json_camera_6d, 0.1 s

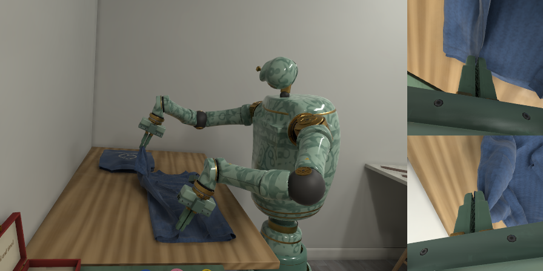R -270 48 1392, -45 89 11, 87 41 26, 3. L -72 285 987, -52 85 9, 84 48 26, 3. Base. Camera 1319, 11 -98 -19
{"right": {"position": [-0.270, 0.048, 1.392], "rotation": [-0.181, -0.211, 0.961, 0.874, 0.413, 0.255], "gripper": 0.003}, "left": {"position": [-0.072, 0.285, 0.987], "rotation": [-0.176, -0.214, 0.961, 0.837, 0.481, 0.261], "gripper": 0.003}, "base": [0.000, 0.000, 0.000]}

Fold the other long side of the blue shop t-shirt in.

{"right": {"position": [-0.234, 0.055, 1.401], "rotation": [-0.181, -0.210, 0.961, 0.875, 0.412, 0.255], "gripper": 0.000}, "left": {"position": [-0.072, 0.285, 0.986], "rotation": [-0.177, -0.214, 0.961, 0.836, 0.482, 0.261], "gripper": 0.001}, "base": [0.000, 0.000, 0.000]}
